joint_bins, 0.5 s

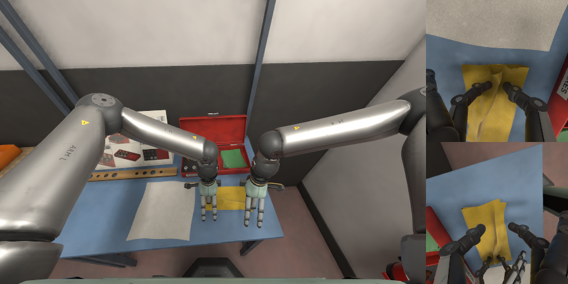R joints 105 35 -120 128 -65 -3 5, 388 -153 86, -1 1 -100, -100 10 1, 40, tips 0 -30 145, 23 102 129, 0 28 147, -23 103 129. L joints 96 9 -121 105 -60 -3 7, 428 20 18, 1 0 -100, 100 5 1, 17, tips 0 19 145, 23 -102 129, 0 -16 146, -23 -102 129. Torso joints 790. Base. Head 0 45. Camera 137 -1 669, 70 0 -71, 0 -100 0

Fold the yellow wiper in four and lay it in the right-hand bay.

128 128 128 128 128 128 128 81 128 128 128 128 128 128 128 128 128 128 128 128 127 128 128 131 127 126 131 142 128 140 128 128 128 128 128 108 127 128 128 128 128 128 128 128 128 128
